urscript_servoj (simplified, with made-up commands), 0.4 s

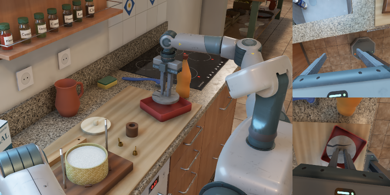R joints 118 66 -119 81 -79 89 -73, 592 -583 1005, 0 0 -100, -100 9 0, 21. L joints 23 121 -5 126 125 -89 28, 329 474 1153, 0 0 -100, 0 -100 0, 128. Torso joints 668. Base. Camera -48 758 1779, 43 -77 -48, -87 -50 2
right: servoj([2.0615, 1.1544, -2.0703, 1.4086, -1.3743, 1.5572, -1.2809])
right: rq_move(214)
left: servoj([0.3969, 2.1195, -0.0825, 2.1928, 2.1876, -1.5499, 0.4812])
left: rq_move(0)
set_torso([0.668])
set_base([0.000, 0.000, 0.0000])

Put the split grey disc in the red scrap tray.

right: servoj([2.0659, 1.1395, -2.1101, 1.4313, -1.3607, 1.5167, -1.2537])
right: rq_move(255)
set_base([0.000, 0.000, 0.0003])
